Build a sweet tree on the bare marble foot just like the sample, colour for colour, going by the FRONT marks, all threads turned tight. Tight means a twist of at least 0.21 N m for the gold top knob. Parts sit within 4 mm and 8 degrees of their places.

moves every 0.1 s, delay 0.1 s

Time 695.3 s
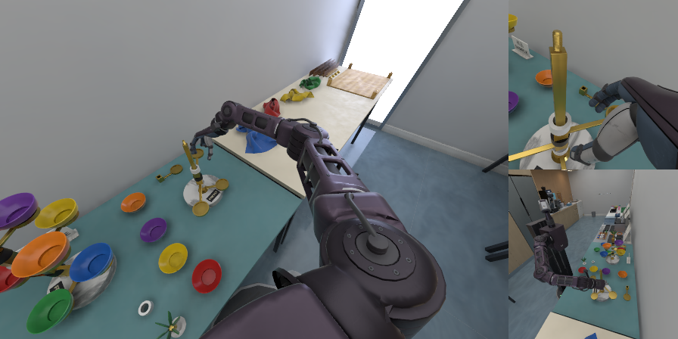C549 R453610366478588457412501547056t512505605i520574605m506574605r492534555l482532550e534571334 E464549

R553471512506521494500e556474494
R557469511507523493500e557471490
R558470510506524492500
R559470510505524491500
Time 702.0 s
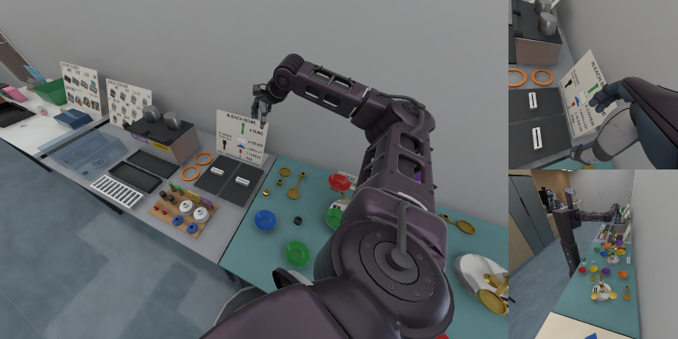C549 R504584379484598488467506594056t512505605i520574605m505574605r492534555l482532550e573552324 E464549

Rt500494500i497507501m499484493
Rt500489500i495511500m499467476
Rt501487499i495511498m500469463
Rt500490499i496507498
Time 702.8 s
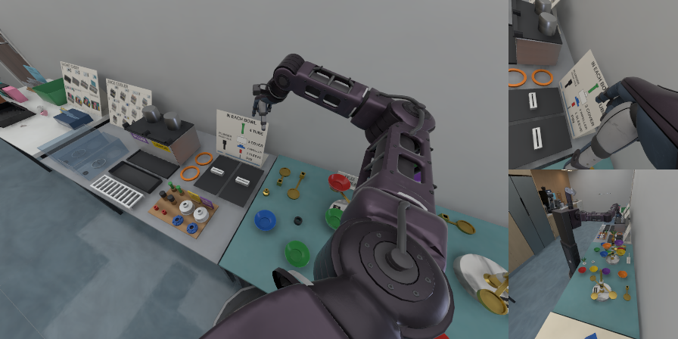C549 R504584379484598488467506594060t512490603i513589604m505536566r492534555l482532550e573552324 E464549

R504505500500502499500t500511501i500488501
R509512501500504498500t500515501i500488501
R517524502500507497500t500512500i500488500
R525534503501510496500t500511500i500494500
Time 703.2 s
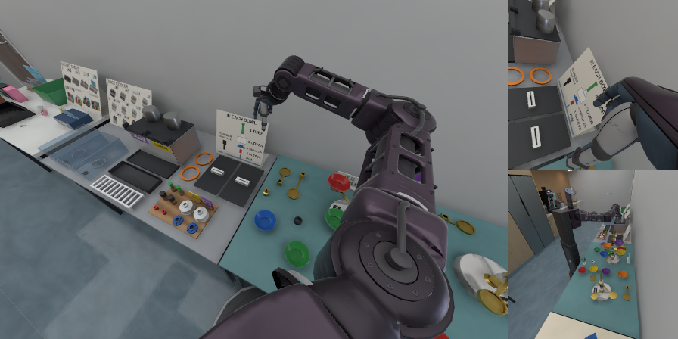C549 R505586380485598488469507595045t513500605i513578605m505537562r492534555l482532550e573552323 E464549

R534546505501514494500t500505500i500495500
R540554507500517493500t500502500i500498500
R542558507499518493500t500506500i500493500m500500499r500500499l500501499
R543559508499518493500t500501500i500498500m500499500r499500500l500501500
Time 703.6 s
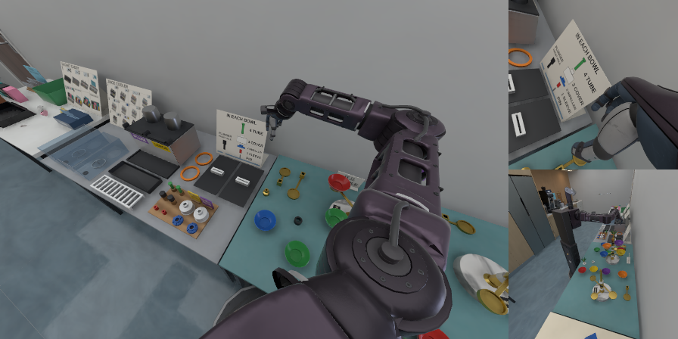C549 R517601382489599491485508599032t513509605i513570605m505537562r492534555l482532550e578555320 E464549

R543559508499518492500t501508499i501491499m500500499r500500499l500500499
R543559508499518492500t500499500i500501500m500500501r500500501l500500501
R544560508498519492500
R543559508498518493500
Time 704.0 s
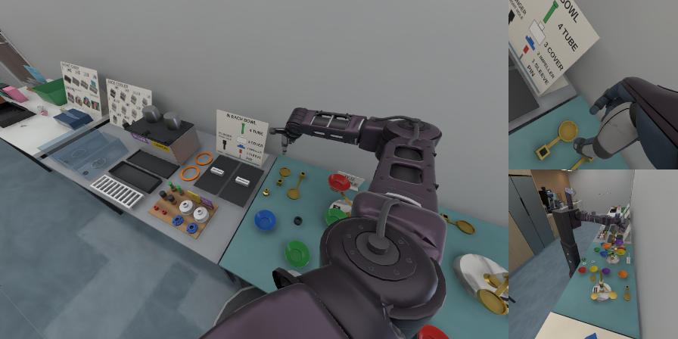C549 R533624385496599490509510599023t513515604i513564605m505537562r492534555l482533550e578559319 E464549

R543558508498518493500e483518510
R542558508497518493500
R539552508497517493500
R534546507497515494500
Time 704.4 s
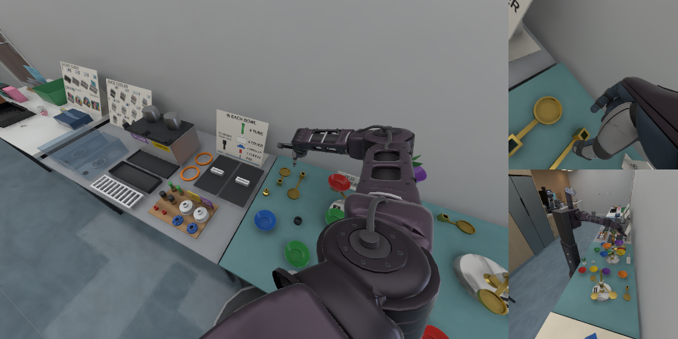C549 R552648389503599486535512593028t512511605i513568605m505537563r492534556l482533551e570568323 E464549

R526535505499511496500
R517524503499508497500
R508512501
hold
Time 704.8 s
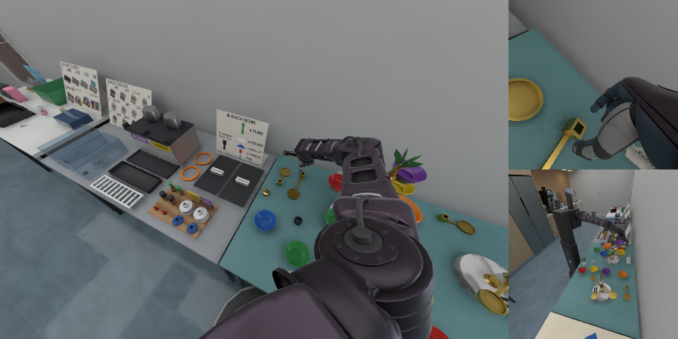C549 R561661391506598482548513587028t512511605i513568605m505537563r492534556l482533551e563576324 E464549

hold
hold
hold
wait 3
R499499499
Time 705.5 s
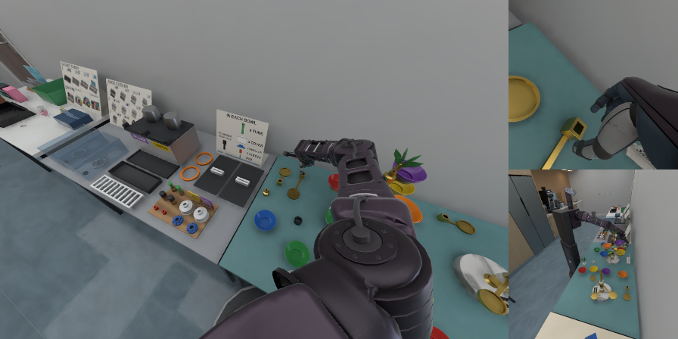C549 R561662391506598482549512586028t512511605i513568605m505537563r492534556l482533551e563576325 E464549

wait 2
R500503499t500502500i500498500
R501509499t500508499i500492499m500500499r500500499l500500499
R502516498t500503500i500497500
R502520498t501510499i501491499m500500498r500500499l500500498
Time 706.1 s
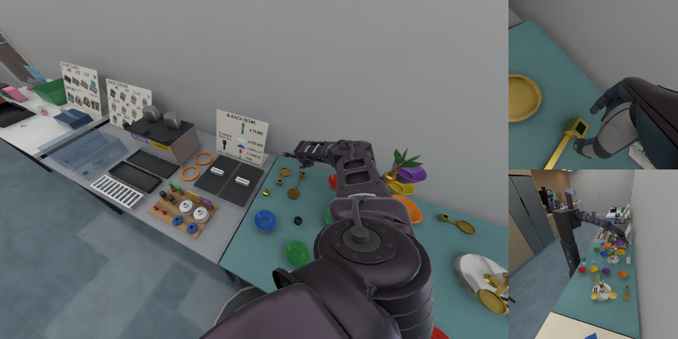C549 R562665391506598482549512586021t513516604i513563605m505537562r492534555l482533550e561579325 E464549

R502520497501501500500t500499500i500501500m500500501r500500501l501500500
R502517498m500500501r500500501
R501512498
R501508498
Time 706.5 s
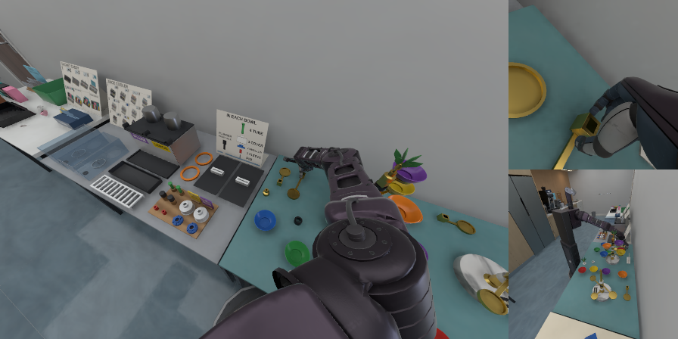C549 R563671391506598483550512586021t513516604i513563605m505537562r492534556l482533550e558583324 E464549

hold
hold
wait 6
Rt500505500i500496500
hold
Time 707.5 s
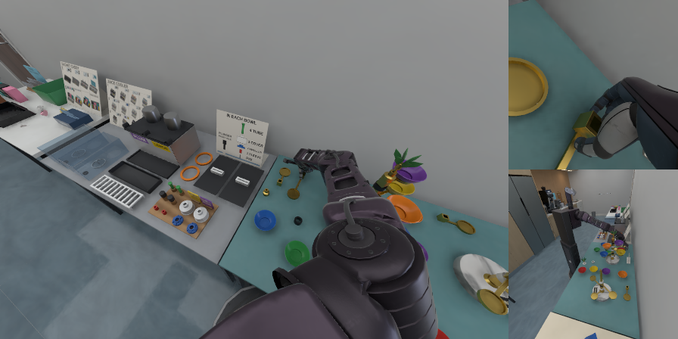C549 R563673391506598483550512586022t513515604i513563605m505537562r492534556l483533550e556585324 E464549

Ri500496500
Rt500504500i500496500
hold
Rt500503500i500497500
